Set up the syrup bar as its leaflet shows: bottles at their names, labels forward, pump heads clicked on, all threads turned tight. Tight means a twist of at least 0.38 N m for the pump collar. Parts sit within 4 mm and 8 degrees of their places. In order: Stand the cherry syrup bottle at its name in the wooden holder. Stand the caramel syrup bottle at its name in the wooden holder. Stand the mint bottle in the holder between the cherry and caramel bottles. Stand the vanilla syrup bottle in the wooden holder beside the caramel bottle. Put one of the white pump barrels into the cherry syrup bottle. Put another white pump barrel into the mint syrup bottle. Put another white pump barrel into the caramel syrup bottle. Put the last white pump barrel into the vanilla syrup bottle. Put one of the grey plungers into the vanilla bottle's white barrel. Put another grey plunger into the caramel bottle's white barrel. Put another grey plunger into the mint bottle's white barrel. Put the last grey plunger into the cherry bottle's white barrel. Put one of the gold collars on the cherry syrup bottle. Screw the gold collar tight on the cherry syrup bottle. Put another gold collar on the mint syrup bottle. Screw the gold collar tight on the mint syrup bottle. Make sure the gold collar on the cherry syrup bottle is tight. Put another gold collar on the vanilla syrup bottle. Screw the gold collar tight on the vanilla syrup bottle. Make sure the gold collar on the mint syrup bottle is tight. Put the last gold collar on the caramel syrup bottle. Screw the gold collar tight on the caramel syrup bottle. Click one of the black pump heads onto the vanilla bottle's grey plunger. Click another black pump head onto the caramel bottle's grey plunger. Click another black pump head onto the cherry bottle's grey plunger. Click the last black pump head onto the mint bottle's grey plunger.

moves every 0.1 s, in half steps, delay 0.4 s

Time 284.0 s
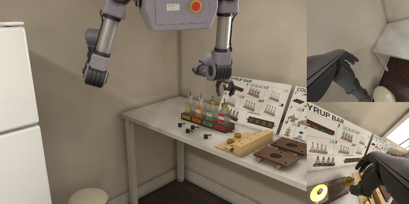C517 R599620672500600500600500495048t515515624i523579626m505578626r489540566l473537559e575568592 L422576656500600500519500402096t515512623i526395624m505394625r484394622l460398603e437563559

R500532500t501506500i500497500m500496499
R500542500t500501500i500498500m500499500
R501544502t500503500i500498500m500498500
R499538503502498499500t500499500i500500499m500501500
R500528500i500500499
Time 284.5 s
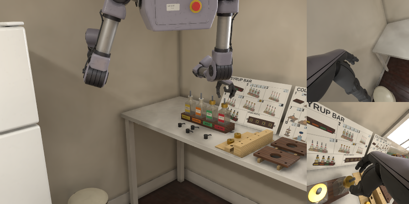C517 R599624672500600500600500495046t515516624i523577626m505577625r489540566l473537559e575568592 L422576656500600500519500402096t515512623i526395624m505394625r484394622l460398603e438563559

R499518498500500500500i500501500
hold
hold
hold
Rt500502500i500499500m500499500
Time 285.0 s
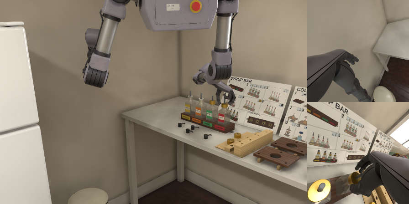C517 R599633672500600500600500495044t515517624i523576625m505576625r489540566l473537559e575568593 L422576656500600500519500402096t515512623i526395624m505394625r484394622l460398603e438563559

Rt500505500i500495500m500495500
R500500500500502500500t500508500i499492500m500492500
Rt500510500i499490500m500490500
R500500500500506500500t500503500i500499500m500500499
R502500499500514500500t501516496i500496499m500495498r500500498l500500498
R502500499500532500500t503530489i499489496m500489494r500500497
